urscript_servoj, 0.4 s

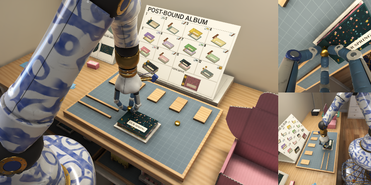R joints 35 35 44 118 -37 41 -161, 461 11 78, 1 0 -100, -96 -26 -1, 15, tips 0 -16 147, 14 8 146, -13 8 146. Torso joints 530. Base. Camera -47 -367 658, 65 43 -63, 55 -83 0
servoj([0.6049, 0.6052, 0.7754, 2.0656, -0.6542, 0.7219, -2.8140])
rq_move(227)
set_thumb([0.000, -0.016, 0.147])
set_index([0.014, 0.008, 0.146])
set_middle([-0.013, 0.008, 0.146])
set_torso([0.530])
set_base([0.000, 0.000, 0.0000])

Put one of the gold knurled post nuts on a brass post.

servoj([0.5896, 0.6256, 0.7522, 2.0659, -0.6779, 0.7008, -2.7992])
rq_move(254)
set_thumb([0.000, -0.010, 0.144])
set_index([0.005, 0.003, 0.142])
set_middle([-0.005, 0.003, 0.142])
set_base([0.000, 0.000, -0.0003])
